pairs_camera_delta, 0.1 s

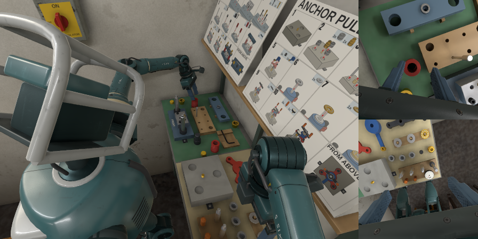R 167 209 473, 3 72 69, 16 68 -72, 110. L 85 -137 1149, 35 77 54, -36 64 -68, 50. Base. Camera 1605, -3 -72 -69

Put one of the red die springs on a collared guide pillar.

R: position x=+0 y=+0 z=+0 | L: position x=+4 y=+2 z=+15 rotation rx=+0.7 ry=-2.3 rz=-1.5 | base forward=+0 left=+0 turn_left=+0.0
